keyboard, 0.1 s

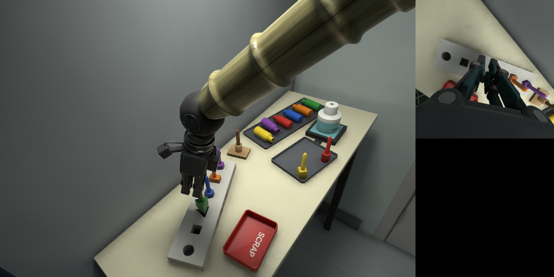R -98 475 399, -25 97 5, 24 1 97, 10. Camera 1397, -8 63 77, 99 13 0

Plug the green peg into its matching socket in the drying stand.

> f3 s1 x10
